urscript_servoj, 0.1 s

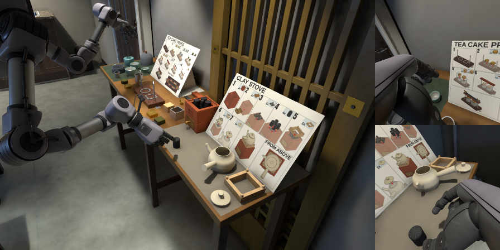R joints -37 41 124 -17 -67 144, 356 -477 81, 67 8 -73, -1 -99 -12, 28, tips 15 17 125, 23 76 126, 5 43 74, -11 40 66, -27 38 59. L joints 39 -13 100 -22 -90 35, 645 209 295, 30 -24 -92, -82 -56 -12, 96, tips 15 12 123, 26 -105 124, 5 -106 125, -16 -106 122, -40 -102 103. Torso joints 778. Base. Camera -120 -1111 646, 57 62 -54, 73 -68 0
servoj([-0.6448, 0.7169, 2.1650, -0.2964, -1.1662, 2.5197]) # right
rq_move(181) # right
set_thumb([0.015, 0.017, 0.125]) # right
set_index([0.023, 0.076, 0.126]) # right
set_middle([0.005, 0.043, 0.074]) # right
set_ring([-0.011, 0.040, 0.066]) # right
set_little([-0.027, 0.038, 0.059]) # right
servoj([0.6857, -0.2343, 1.7372, -0.3760, -1.5784, 0.6037]) # left
rq_move(0) # left
set_thumb([0.015, 0.012, 0.123]) # left
set_index([0.026, -0.105, 0.124]) # left
set_middle([0.005, -0.106, 0.125]) # left
set_ring([-0.016, -0.106, 0.122]) # left
set_little([-0.040, -0.102, 0.103]) # left
set_torso([0.778])
set_base([0.000, 0.000, 0.0000])

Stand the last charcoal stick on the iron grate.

servoj([-0.5652, 0.6332, 2.1141, -0.3112, -1.1484, 2.4299]) # right
set_thumb([0.015, 0.016, 0.125]) # right
set_little([-0.027, 0.037, 0.059]) # right
servoj([0.6866, -0.2334, 1.7367, -0.3756, -1.5784, 0.6036]) # left
set_base([0.000, 0.000, -0.0003])
